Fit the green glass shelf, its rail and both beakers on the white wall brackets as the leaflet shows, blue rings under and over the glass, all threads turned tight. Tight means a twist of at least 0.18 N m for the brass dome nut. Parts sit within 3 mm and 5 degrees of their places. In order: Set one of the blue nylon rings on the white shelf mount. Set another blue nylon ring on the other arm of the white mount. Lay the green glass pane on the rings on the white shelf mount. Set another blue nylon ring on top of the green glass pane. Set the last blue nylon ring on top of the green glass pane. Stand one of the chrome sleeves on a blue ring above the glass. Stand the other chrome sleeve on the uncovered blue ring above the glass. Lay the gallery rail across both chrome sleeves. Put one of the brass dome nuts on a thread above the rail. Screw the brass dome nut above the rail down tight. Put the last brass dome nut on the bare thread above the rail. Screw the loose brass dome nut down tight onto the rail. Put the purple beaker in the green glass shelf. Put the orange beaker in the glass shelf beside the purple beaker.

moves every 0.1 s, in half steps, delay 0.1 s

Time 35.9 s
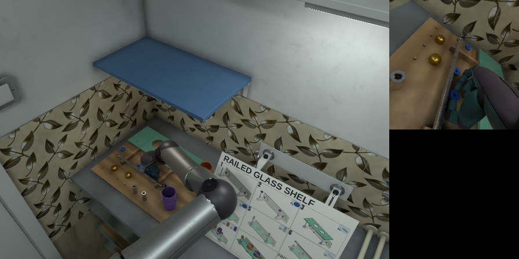C543 R456742447500600500432500574009t517530606i518563607m506544570r490540562l479540556e511656356

R501466498m500500497r500500497l500500498
R501466496
R499474496t500502499m500500497r500501497l500500498
R499482497
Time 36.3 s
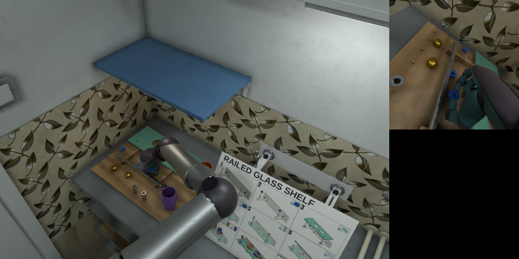C543 R456738447500600500432500574008t518530606i518563608m506544567r490540559l479540553e511653355

Rm500500497l500501498
R501496498
Rm500501498r499501499
hold
hold
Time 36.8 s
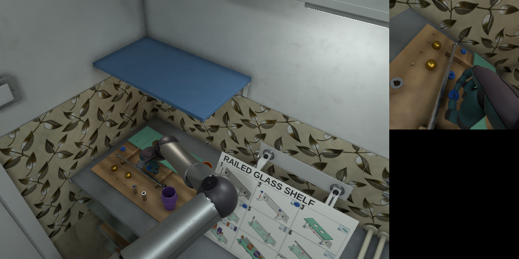C543 R456736447500600500432500574009t518530606i518563608m506544563r490541557l478541551e511652355

R504492501r500502499l500501500
R510482508502504501500
R516464520502506501500
R524446535500508500500
R545434542500510500500
